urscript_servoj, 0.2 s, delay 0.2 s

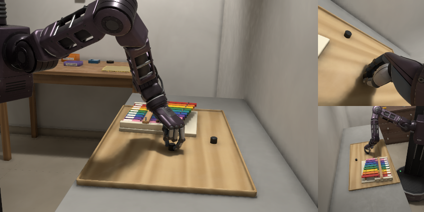R joints 3 118 -46 125 54 -62 136, 266 -508 24, 0 0 -100, 0 -100 0, 17, tips 12 22 105, 21 50 106, 5 52 106, -8 34 55, -18 33 50. Torso joints 542. Base. Camera -532 -981 401, 80 53 -27, 56 -83 4
servoj([0.0604, 2.0536, -0.8073, 2.1843, 0.9361, -1.0904, 2.3809])
rq_move(202)
set_thumb([0.012, 0.022, 0.105])
set_index([0.021, 0.050, 0.106])
set_middle([0.005, 0.052, 0.106])
set_ring([-0.008, 0.034, 0.055])
set_little([-0.018, 0.033, 0.050])
set_torso([0.542])
set_base([0.000, 0.000, 0.0000])

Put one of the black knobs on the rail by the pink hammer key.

servoj([0.0772, 2.0913, -0.7968, 2.2021, 0.9760, -1.0889, 2.3618])
rq_move(254)
set_thumb([0.014, 0.036, 0.101])
set_index([0.019, 0.044, 0.104])
set_middle([0.005, 0.049, 0.104])
set_ring([-0.008, 0.034, 0.052])
set_little([-0.018, 0.033, 0.048])
